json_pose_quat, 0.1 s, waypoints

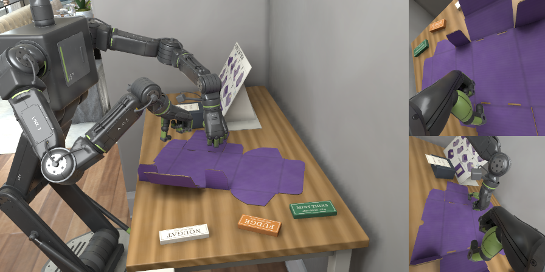R 455 -104 157, -5 6 -100, 59 81 1, 10, tips 16 18 107, 20 42 63, 6 44 74, -10 40 66, -21 39 60. L 527 55 52, -16 39 -90, -38 82 43, 10, tips 16 -18 107, 21 -42 63, 6 -43 74, -10 -40 66, -22 -39 60. Base. Camera 783 -1137 701, -20 87 -45, 98 19 -6
{"right": {"position": [0.455, -0.104, 0.157], "rotation": [0.034, -0.309, -0.950, -0.019], "gripper": 0.010, "thumb": [0.016, 0.018, 0.107], "index": [0.020, 0.042, 0.063], "middle": [0.006, 0.044, 0.074], "ring": [-0.010, 0.040, 0.066], "little": [-0.021, 0.039, 0.060]}, "left": {"position": [0.527, 0.055, 0.052], "rotation": [0.037, 0.209, -0.953, -0.215], "gripper": 0.010, "thumb": [0.016, -0.018, 0.107], "index": [0.021, -0.042, 0.063], "middle": [0.006, -0.043, 0.074], "ring": [-0.010, -0.040, 0.066], "little": [-0.022, -0.039, 0.060]}, "base": [0.000, 0.000, 0.000]}

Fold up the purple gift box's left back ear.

{"right": {"position": [0.457, -0.118, 0.129], "rotation": [0.044, -0.270, -0.958, 0.086], "gripper": 0.009, "index": [0.021, 0.042, 0.064], "ring": [-0.010, 0.040, 0.067]}, "left": {"position": [0.552, 0.086, 0.049], "rotation": [0.027, 0.290, -0.944, -0.153], "gripper": 0.008, "index": [0.021, -0.042, 0.064], "middle": [0.006, -0.044, 0.074], "ring": [-0.010, -0.040, 0.065], "little": [-0.021, -0.039, 0.059]}, "base": [0.000, 0.000, 0.001]}
